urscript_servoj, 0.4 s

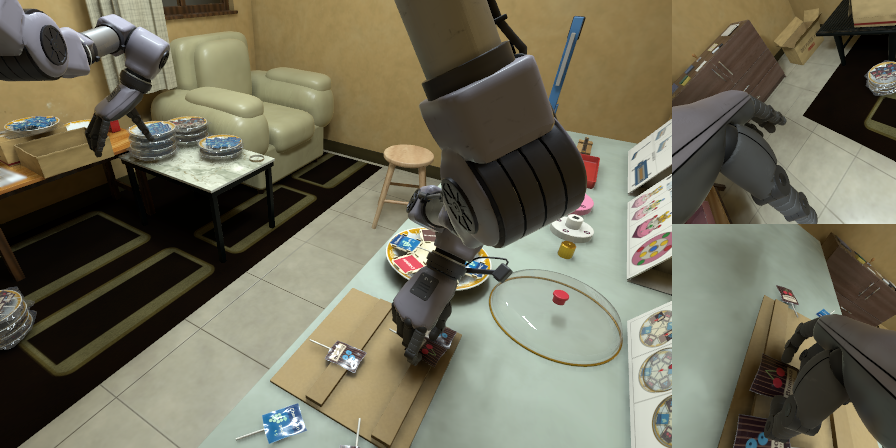R joints -26 27 86 52 -89 -139, 87 -398 29, -3 -4 -100, -65 76 -1, 25, tips 15 19 109, 23 73 110, 5 44 69, -11 41 61, -27 39 55. L joints 39 -3 52 147 105 -63, 568 236 210, 8 -2 -100, 49 -87 6, 96, tips 15 12 123, 26 -105 124, 5 -106 125, -16 -106 122, -40 -102 103. Torso joints 669. Base. Camera -368 -214 572, 84 -5 -54, -5 -100 3
servoj([-0.4514, 0.4724, 1.4944, 0.9145, -1.5496, -2.4221]) # right
rq_move(189) # right
set_thumb([0.015, 0.019, 0.109]) # right
set_index([0.023, 0.073, 0.110]) # right
set_middle([0.005, 0.044, 0.069]) # right
set_ring([-0.011, 0.041, 0.061]) # right
set_little([-0.027, 0.039, 0.055]) # right
servoj([0.6887, -0.0499, 0.9024, 2.5581, 1.8372, -1.0919]) # left
rq_move(0) # left
set_thumb([0.015, 0.012, 0.123]) # left
set_index([0.026, -0.105, 0.124]) # left
set_middle([0.005, -0.106, 0.125]) # left
set_ring([-0.016, -0.106, 0.122]) # left
set_little([-0.040, -0.102, 0.103]) # left
set_torso([0.669])
set_base([0.000, 0.000, 0.0000])

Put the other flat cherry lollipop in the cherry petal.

servoj([-0.5107, 0.6771, 1.6274, 1.2991, -1.3126, -1.9352]) # right
rq_move(198) # right
set_thumb([0.016, 0.021, 0.108]) # right
set_index([0.023, 0.071, 0.109]) # right
set_little([-0.027, 0.038, 0.056]) # right
servoj([0.6878, -0.0499, 0.9038, 2.5574, 1.8374, -1.0921]) # left
set_base([0.000, 0.000, -0.0001])
